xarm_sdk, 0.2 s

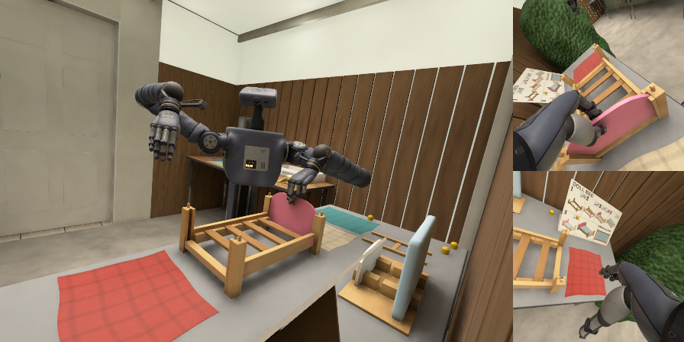R 443 -360 292, 0 0 -100, 100 0 0, 96, tips 15 -12 123, 21 106 124, 4 106 125, -13 107 122, -28 104 102. L 409 89 155, 2 -4 -100, -45 89 -4, 1, tips 15 -38 124, 21 -55 125, 6 -54 125, -10 -43 56, -22 -42 51. Base. Camera 1195 -282 390, -95 26 -16, 24 96 13
right.set_servo_cartesian([442.9, -360.4, 292.4, 180.0, 0.0, 90.0])
right.set_gripper_position(850)
right.move_thumb(14.9, -12.0, 123.1)
right.move_index(21.1, 105.6, 124.2)
right.move_middle(3.9, 106.3, 125.3)
right.move_ring(-12.5, 106.7, 121.6)
right.move_little(-28.2, 104.4, 102.2)
left.set_servo_cartesian([409.2, 89.1, 154.5, -177.6, -0.2, -153.1])
left.set_gripper_position(12)
left.move_thumb(15.2, -38.1, 123.7)
left.move_index(21.4, -54.8, 125.2)
left.move_middle(6.2, -54.1, 124.7)
left.move_ring(-10.2, -42.9, 56.2)
left.move_little(-22.0, -42.1, 50.9)
base.move(0.0, 0.0, 0.0)

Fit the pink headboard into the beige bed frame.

right.set_servo_cartesian([443.0, -360.4, 292.8, 180.0, 0.0, 90.0])
left.set_servo_cartesian([408.3, 89.4, 156.5, -177.7, -0.4, -153.1])
left.set_gripper_position(0)
left.move_thumb(20.5, -77.9, 100.7)
left.move_index(19.3, -34.0, 115.1)
left.move_middle(4.6, -34.8, 113.4)
left.move_ring(-10.5, -42.3, 56.0)
left.move_little(-21.5, -41.7, 51.2)
